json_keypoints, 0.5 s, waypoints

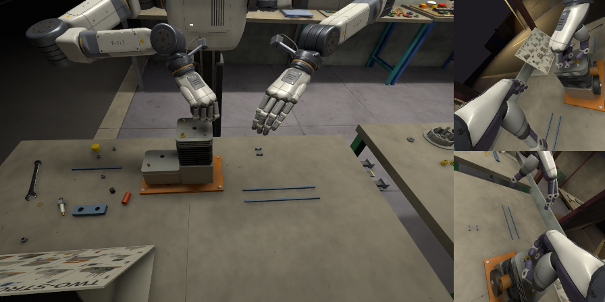R 484 -22 231, 0 0 -100, 73 68 0, 2, tips 17 34 106, 18 58 108, 7 44 71, -10 40 63, -21 39 57. L 545 153 273, 12 -13 -98, -69 70 -17, 96, tips 15 19 119, 21 -112 121, 4 -112 122, -12 -113 118, -28 -111 98. Base. Camera 992 -19 626, -69 10 -72, 9 99 5
{"right": {"points": [484.1, -21.2, 350.6, 476.0, -29.0, 230.6, 492.0, -14.1, 230.6], "thumb": [17.1, 34.1, 106.2], "index": [18.4, 58.1, 107.5], "middle": [6.7, 43.9, 71.2], "ring": [-10.0, 40.4, 63.5], "little": [-21.4, 39.4, 57.4]}, "left": {"points": [530.7, 168.3, 391.2, 505.4, 194.1, 262.9, 585.2, 112.4, 283.2], "thumb": [15.2, 18.6, 119.3], "index": [20.8, -112.0, 120.6], "middle": [4.1, -112.2, 122.0], "ring": [-12.4, -112.7, 118.3], "little": [-28.0, -110.5, 98.0]}, "base": [0.0, 0.0, 0.000]}

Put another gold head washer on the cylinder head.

{"right": {"points": [483.7, -21.2, 349.8, 476.5, -28.3, 229.8, 491.0, -14.5, 229.8], "thumb": [17.2, 35.4, 105.6], "index": [18.3, 56.5, 106.8], "middle": [6.6, 43.9, 71.2], "ring": [-10.0, 40.5, 63.7], "little": [-21.1, 39.4, 57.3]}, "left": {"points": [530.6, 168.9, 391.0, 505.3, 194.7, 262.7, 585.1, 113.0, 283.0], "thumb": [15.2, 18.8, 119.1], "ring": [-12.4, -112.9, 118.2], "little": [-28.3, -110.3, 97.5]}}
